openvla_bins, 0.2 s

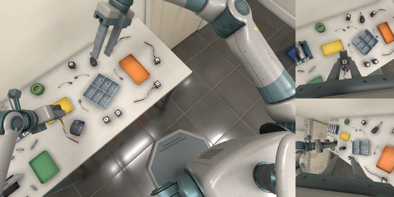R -163 -161 606, -45 70 56, 48 -33 81, 52. L -364 68 692, 3 1 100, 91 -41 -2, 30. Base. Camera 840, 3 -30 -95

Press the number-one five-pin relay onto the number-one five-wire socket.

128 128 128 128 128 128 103 116 141 130 114 121 103 38 128 128 128
